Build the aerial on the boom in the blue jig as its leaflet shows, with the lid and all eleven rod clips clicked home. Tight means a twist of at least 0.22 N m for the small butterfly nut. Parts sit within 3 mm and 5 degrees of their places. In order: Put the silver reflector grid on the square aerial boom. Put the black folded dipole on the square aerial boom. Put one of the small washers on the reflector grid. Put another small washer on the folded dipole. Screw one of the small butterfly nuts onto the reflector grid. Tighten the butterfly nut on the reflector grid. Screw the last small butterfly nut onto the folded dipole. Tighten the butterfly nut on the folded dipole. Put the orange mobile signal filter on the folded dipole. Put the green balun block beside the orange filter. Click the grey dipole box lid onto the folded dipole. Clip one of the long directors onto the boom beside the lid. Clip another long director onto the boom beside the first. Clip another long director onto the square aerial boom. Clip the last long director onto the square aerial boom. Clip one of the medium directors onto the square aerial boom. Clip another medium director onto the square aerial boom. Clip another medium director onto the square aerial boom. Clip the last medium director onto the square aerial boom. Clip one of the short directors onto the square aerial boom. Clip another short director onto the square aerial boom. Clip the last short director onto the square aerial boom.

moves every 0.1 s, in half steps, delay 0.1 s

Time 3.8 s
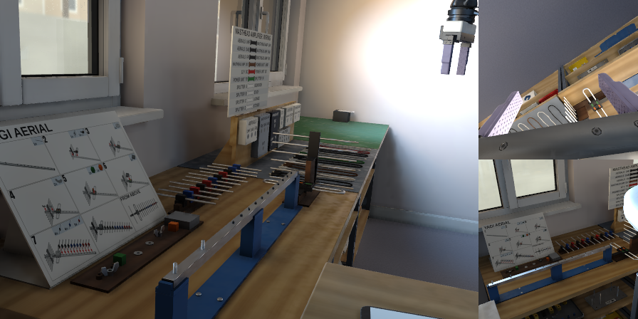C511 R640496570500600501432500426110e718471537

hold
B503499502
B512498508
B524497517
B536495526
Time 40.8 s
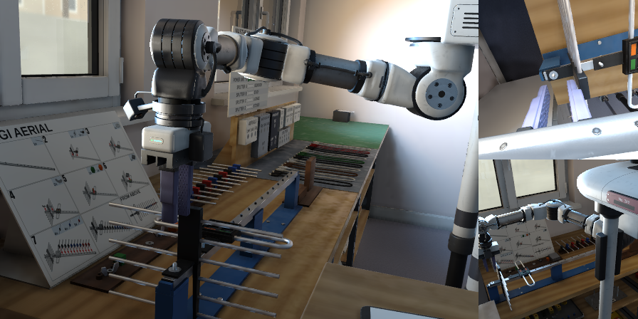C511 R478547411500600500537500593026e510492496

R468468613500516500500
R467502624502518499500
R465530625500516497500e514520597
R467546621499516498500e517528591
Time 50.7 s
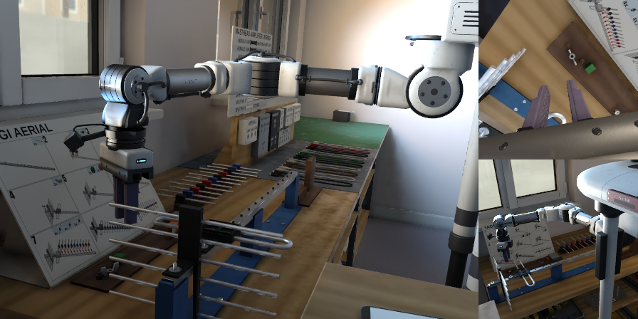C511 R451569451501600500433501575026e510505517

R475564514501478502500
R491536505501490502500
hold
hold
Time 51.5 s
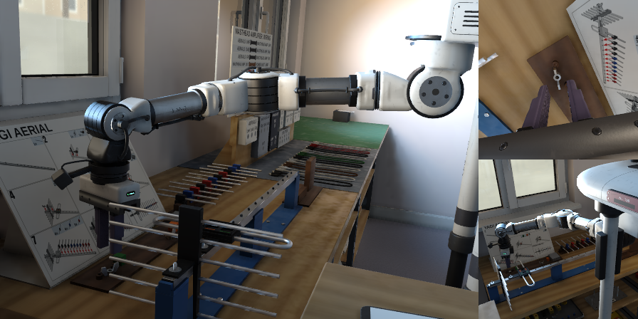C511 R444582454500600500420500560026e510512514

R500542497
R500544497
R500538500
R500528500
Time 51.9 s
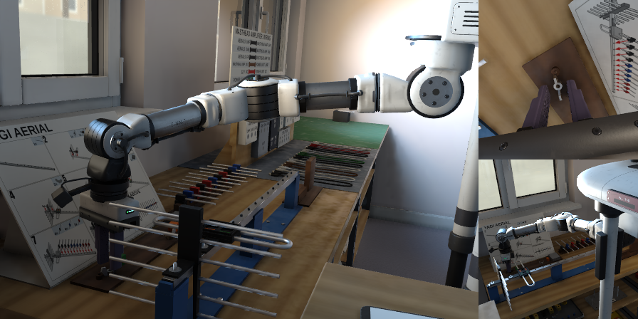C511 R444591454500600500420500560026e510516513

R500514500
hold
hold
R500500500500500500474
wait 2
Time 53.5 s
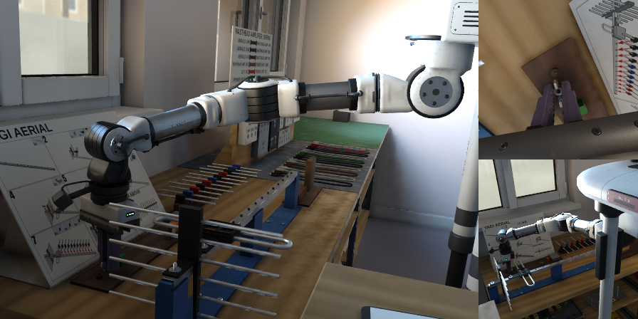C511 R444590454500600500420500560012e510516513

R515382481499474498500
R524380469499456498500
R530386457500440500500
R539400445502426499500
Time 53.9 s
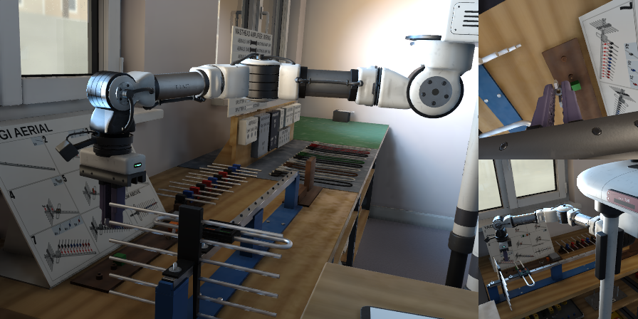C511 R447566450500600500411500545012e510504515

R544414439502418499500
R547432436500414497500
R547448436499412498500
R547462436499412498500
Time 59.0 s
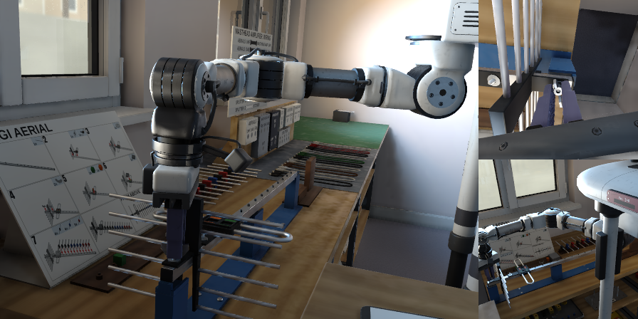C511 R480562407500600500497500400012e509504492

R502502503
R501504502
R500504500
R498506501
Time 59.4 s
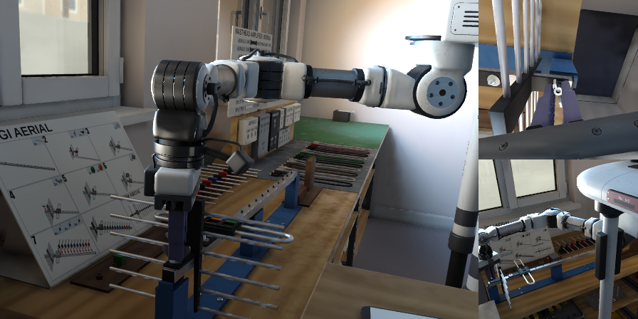C511 R480563407500600500498500400012e509504493

R498508501
R500508500
R501508502
R501508502
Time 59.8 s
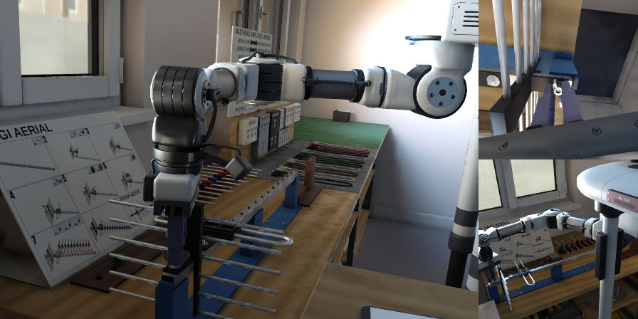C511 R480565407500600500497500400012e509505492

R500508500
R500506500
hold
hold
R500504500500548500500
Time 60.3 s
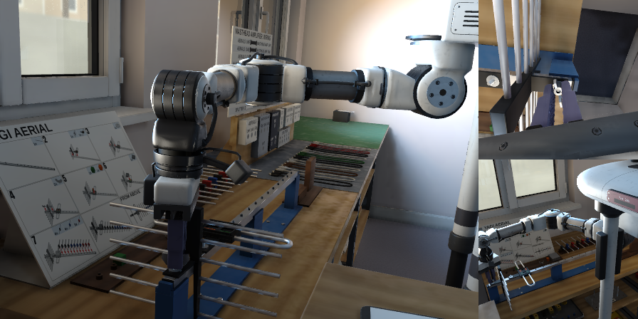C511 R480566407500600500497500400012e509505492

R499502498500596500500
R499502498500618500500
R497502500500618500500
R497502500500618500500
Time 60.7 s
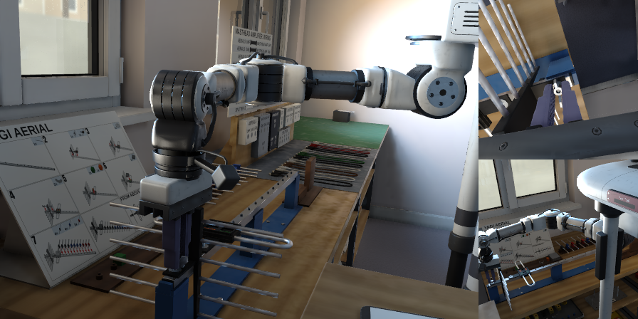C511 R480566407500600500446500416012e509505492

R497502500501620502500
R498502501501620502500e498504501
R498502501501620502500
R498502501501620502500
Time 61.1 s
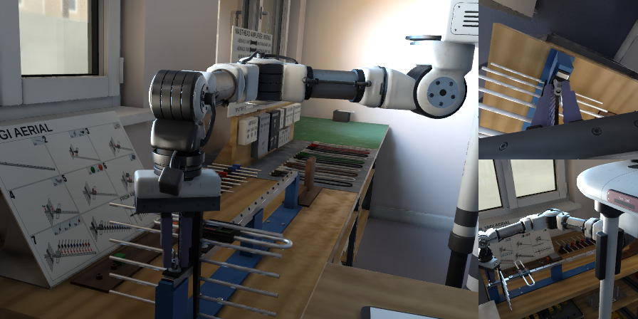C511 R479566407500600500401500485012e509505492

R498502501501618502500
R498502501501618502500
R500502503500620500500
R500502503500620500500
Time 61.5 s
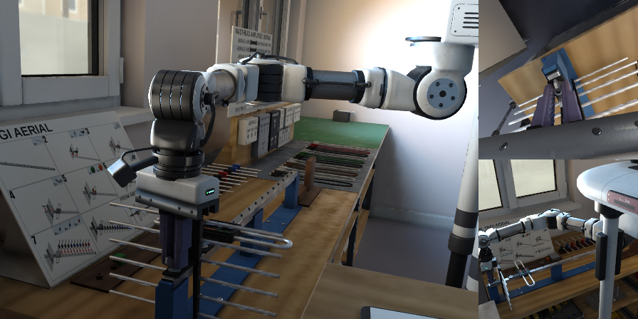C511 R479566407500600500424500565012e509505492

R500502503503620500500
R500502503503618500500
R501502502503618500500
R501502502501620502500
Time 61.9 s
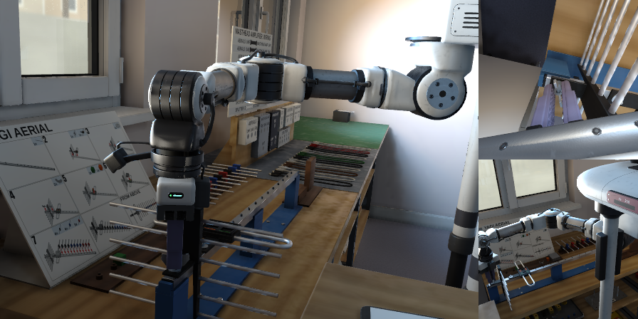C511 R479566407500600500500500600012e509504492

R501502502501620502500
R501502502500620500500
R503502500500620500500
R503502500500618500500
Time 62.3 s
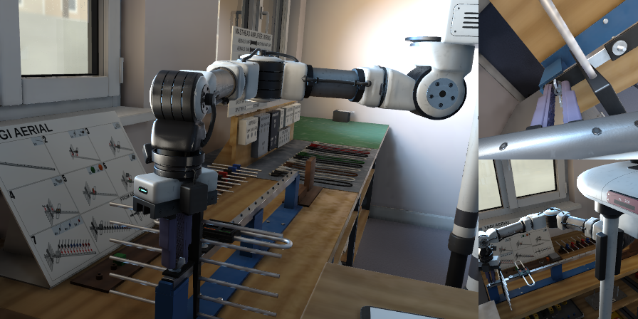C511 R479566407500600500576500565012e509503492

R503502500500610500500
R503502500502572499500
Re501528502
Re500530503
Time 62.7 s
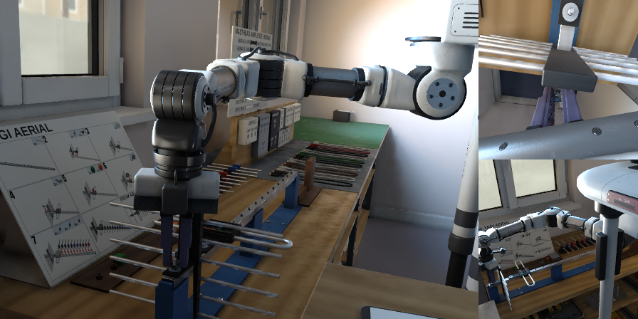C511 R479566407500600500600500499012e509503492

R500502500500500500500
hold
hold
R500502500500500500532
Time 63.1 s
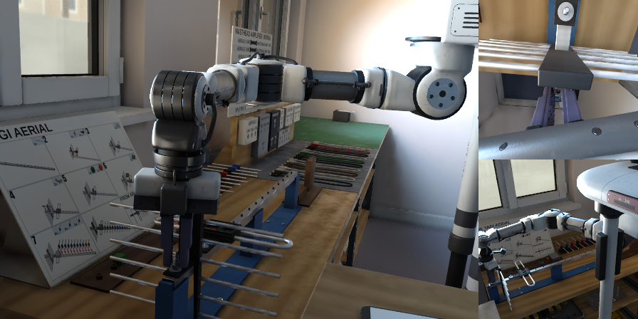C511 R480566407500600500600500496012e509505492

hold
hold
hold
hold
R500500500
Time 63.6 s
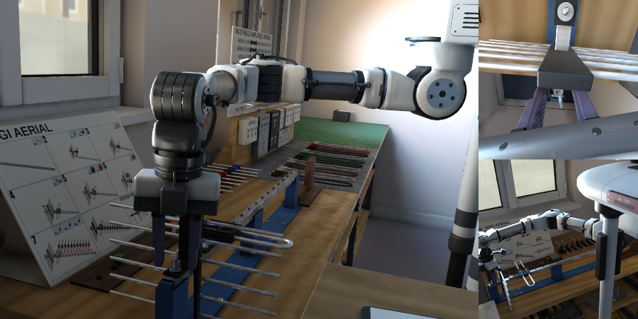C511 R480566407500600500600500496043e509505492

R500500500500492500500
R500500500500450500500
R500500500499406498500
R500500500499382498500
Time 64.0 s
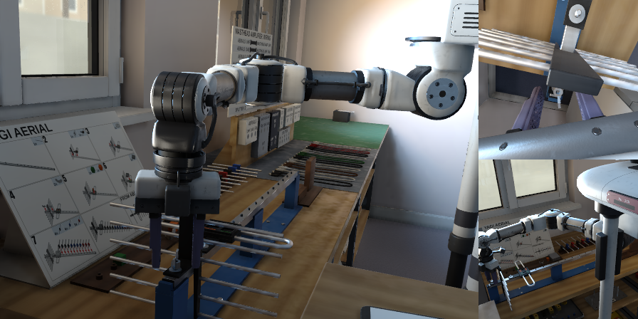C511 R480566407500600500598500520044e509505492

R498500501500376500500
R500500500500376500500
R500500500500376500500
R500500500499376498500
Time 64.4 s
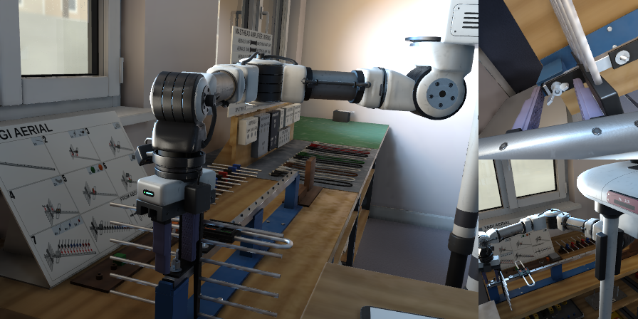C511 R480566408500600500547500588044e509505492

R500500500499376498500
R499500498500378500500
R500500500498378501500
R500500500499376498500
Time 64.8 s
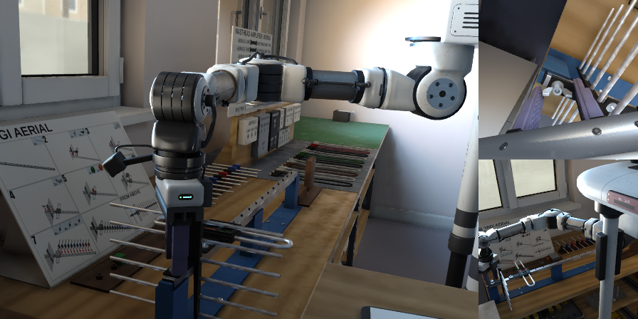C511 R480566407500600500461500592044e509505492

R500500500499376498500
R502500499500376500500
R500500500500378500500
R500500500500378500500
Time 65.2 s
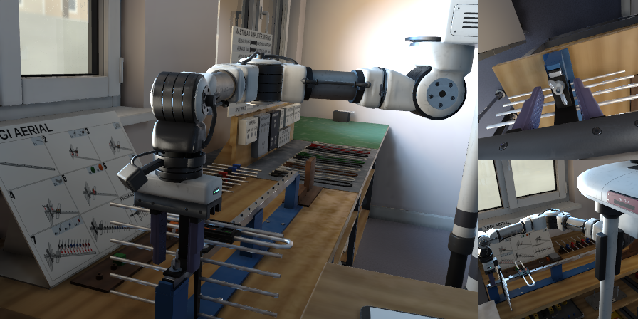C511 R480566407500600500404500528044e509505493

R500500500499376498500
R500500500499376498500
R500500500500376500500
R500500500500376500500
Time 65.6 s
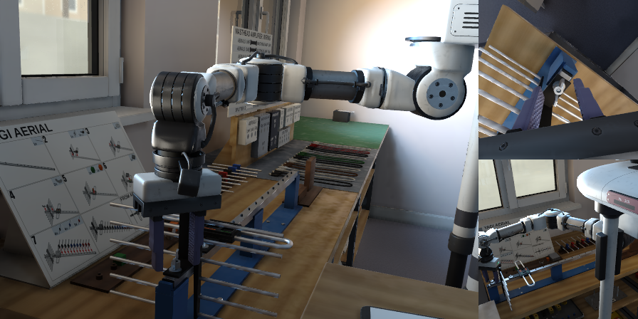C511 R480566407500600500418500443044e509505492

R500500500500378500500
R500500500499378498500
R500500500499376498500
R500500500500376500500
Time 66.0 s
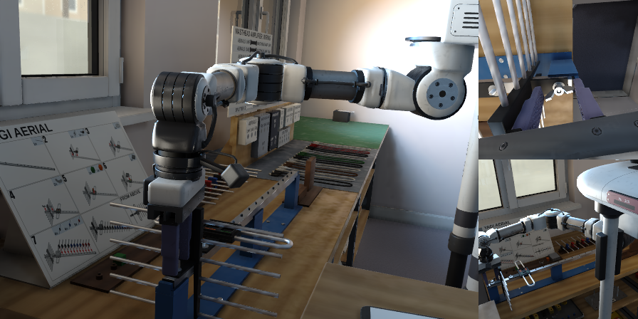C511 R480566407500600500493500400044e509505492

R500500500500376500500
R500500500500378500500
R500500500500386500460
R500500500500426500460
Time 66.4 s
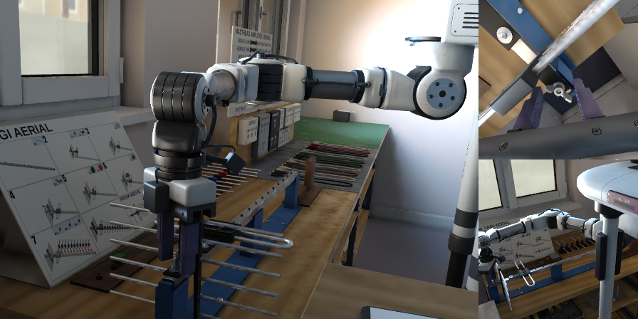C511 R480566407500600500572500431044e509505492

R500500500500470500460
hold
R500500500500500500470
hold
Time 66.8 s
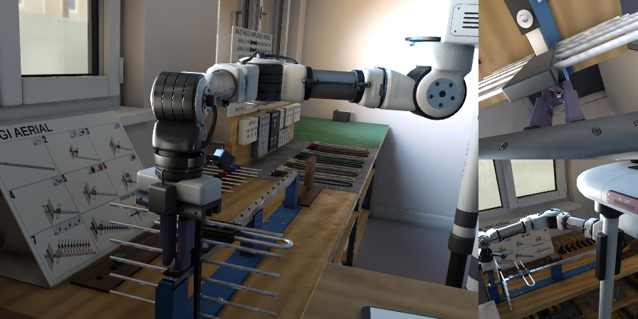C511 R480566407500600500586500449012e509505493

R500500500
hold
hold
R500500500500550500500e499506498
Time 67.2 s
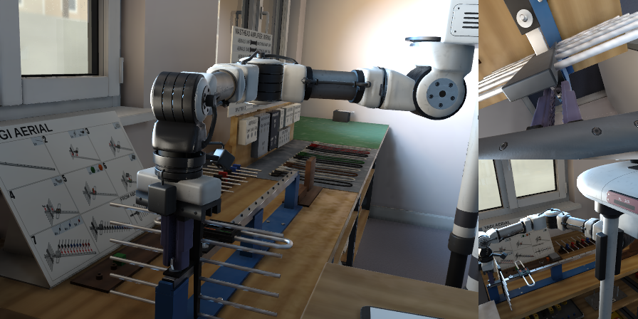C511 R480566407500600500586500449011e509505492

R500500500500600500500
R499500498500622500500
R499500498500622500500
R499500498500624500500
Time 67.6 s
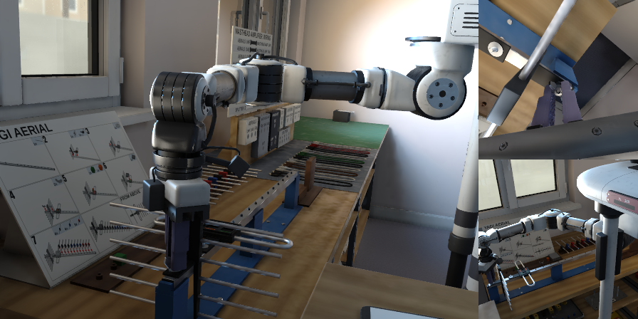C511 R480566407500600500536500407011e509505492

R500500500500624500500
R500500500500624500500
R498500501502624499500
R498500501502624499500
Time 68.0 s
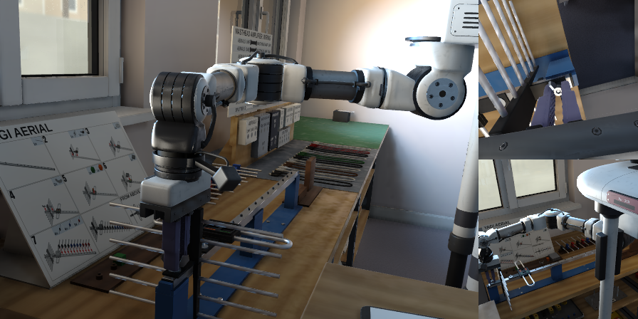C511 R479566407500600499450500413011e509505492

R498500501501624502500
R498500501501624502500
R498500501501624502500
R498500501500624500500
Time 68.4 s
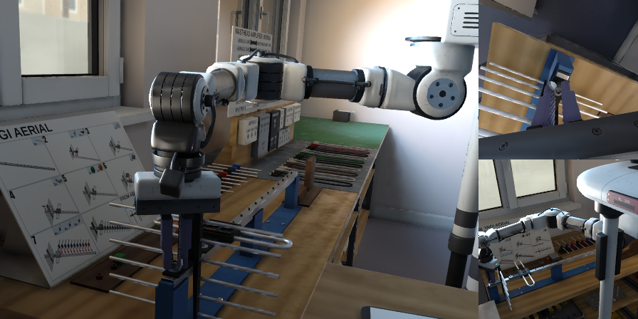C511 R479566407500600499401500485011e509504492

R500500503501624502500
R500500503503624500500
R500500503503624500500
R500500503502624499500
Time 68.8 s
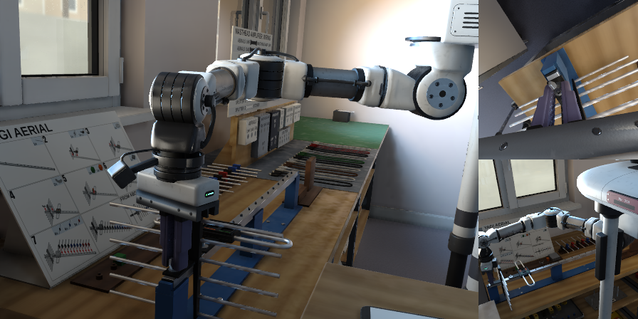C511 R479566407500600500426500567011e509503492

R500500503500622500500
R501500502501622502500
R501500502503624500500
R501500502502624499500
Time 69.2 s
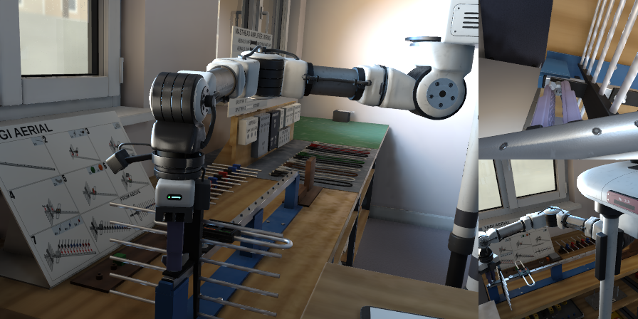C511 R479566407499600500505500600011e509502492

R501500502500624500500
R501500502501624502500
R501500502502624499500
R503500500502624499500
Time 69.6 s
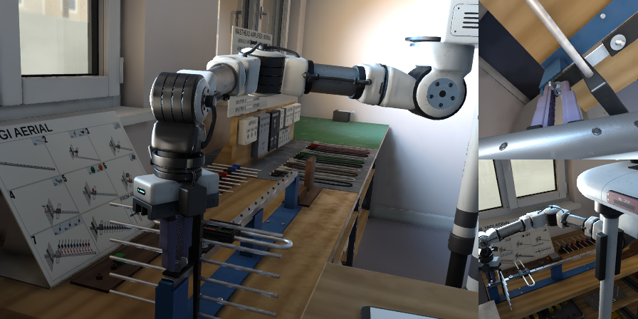C511 R479567407499600500581501558011e509501492

R503500500502616499500
R503500500500574500500
R500500500500528500500
hold
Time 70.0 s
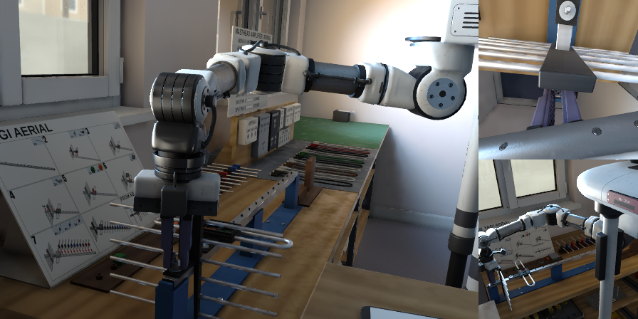C511 R480567407500600500600500497011e509499492

hold
R500500500500500500533
hold
hold
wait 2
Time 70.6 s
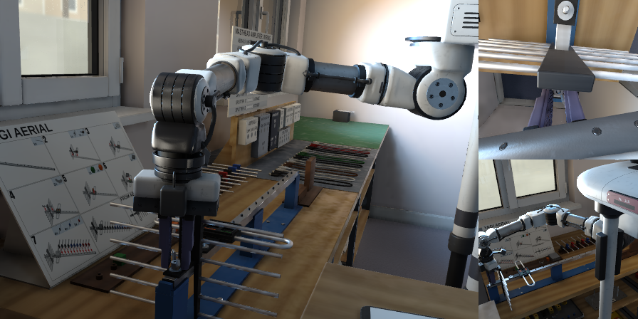C511 R480567407500600500600500496024e509499492

hold
hold
hold
R500500500500474500500
R500500500500426500500
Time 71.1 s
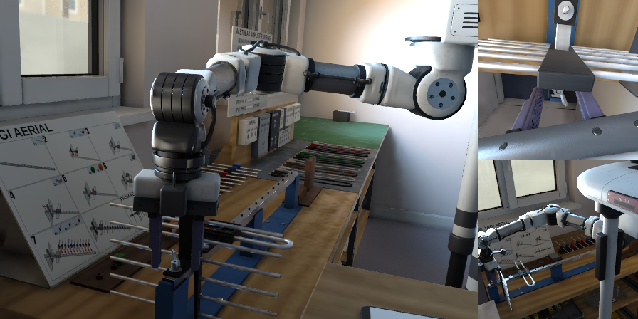C511 R480567407500600500600500496044e509499492

R500500500500392500500
R500500500500378500500
R500500500500376500500
R500500500500376500500
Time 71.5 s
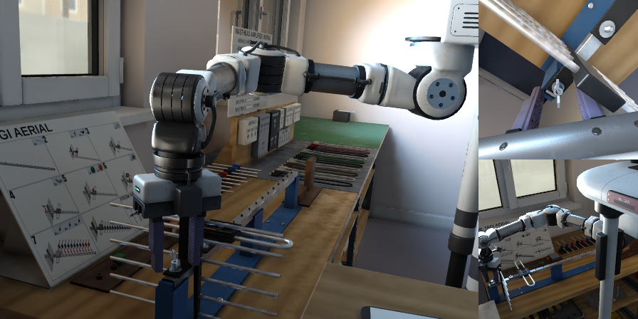C511 R480567407500600500581500559044e509500492

R500500500500378500500
R500500500500378500500
R500500500499376498500
R500500500499376498500
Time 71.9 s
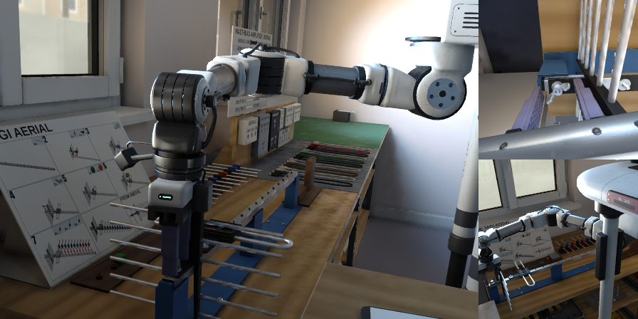C511 R480567407500600500506500600044e509501492

R500500500500376500500
R500500500500376500500
R500500500500376500500
R500500500499378498500
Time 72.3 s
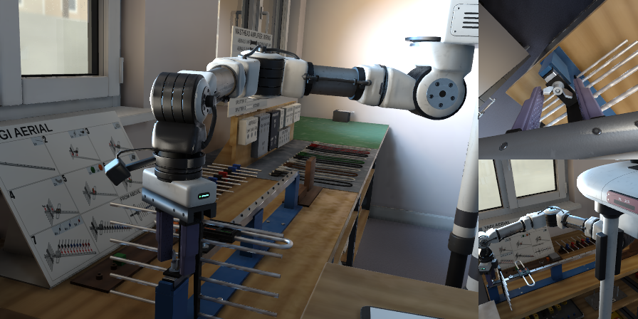C511 R480566407500600500425500567044e509502492

R500500500499378498500
R500500500500376500500
R500500500500376500500
R500500500499376498500
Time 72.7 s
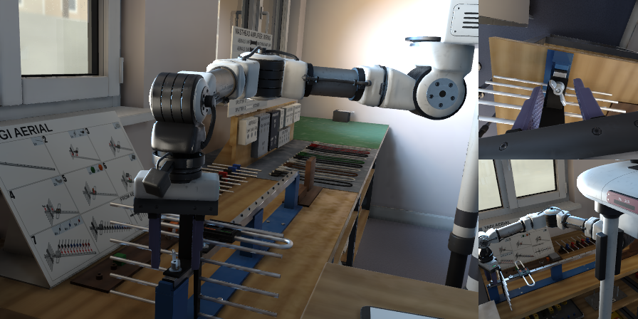C511 R480567407500600500401500484044e509503492

R500500500499378498500
R500500500500378500500
R500500500500376500500
R500500500500376500500
